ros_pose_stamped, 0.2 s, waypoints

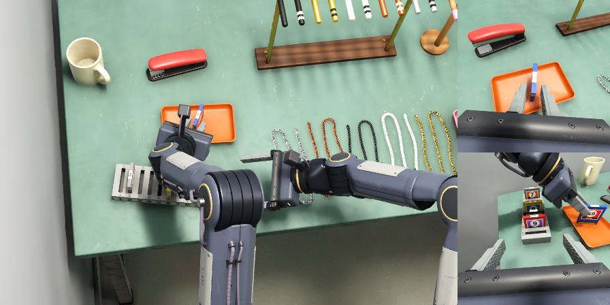R 493 154 94, 6 87 -49, 100 -7 0, 100. L 640 266 63, 70 -21 -68, -29 -96 1, 24. Camera -76 258 1624, 39 -4 -92, 2 -100 5
right_pose: {position: {x: 0.4933, y: 0.1541, z: 0.0945}, orientation: {x: -0.632, y: -0.587, z: -0.370, w: 0.346}}
right_gripper: {position: 0.1003}
left_pose: {position: {x: 0.6397, y: 0.2658, z: 0.0632}, orientation: {x: 0.907, y: -0.131, z: 0.396, w: 0.061}}
left_gripper: {position: 0.0238}

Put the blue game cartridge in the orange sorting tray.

right_pose: {position: {x: 0.4935, y: 0.1541, z: 0.0944}, orientation: {x: -0.632, y: -0.587, z: -0.370, w: 0.345}}
left_pose: {position: {x: 0.6306, y: 0.2685, z: 0.0732}, orientation: {x: 0.907, y: -0.132, z: 0.396, w: 0.060}}
